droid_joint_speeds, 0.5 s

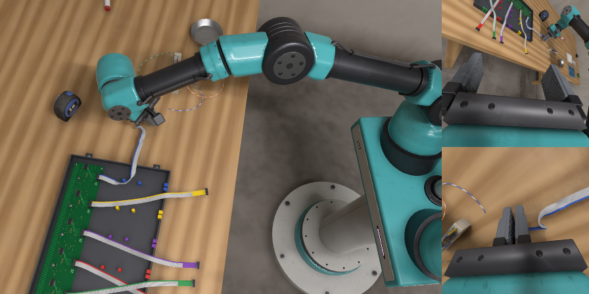R joints -2 68 47 -10 88 48, 760 -234 37, -37 13 -92, 61 78 -13, 5. L joints 21 0 127 81 33 88, 460 312 271, 77 -47 -44, -22 -83 52, 94. Camera 712 246 1010, -13 -37 -92, -99 8 10

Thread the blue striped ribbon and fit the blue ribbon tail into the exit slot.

[0.01, -0.04, 0.10, -0.15, -0.06, -0.23, 0.96, 0.00, 0.00, 0.00, 0.00, 0.00, 0.00, 0.00]
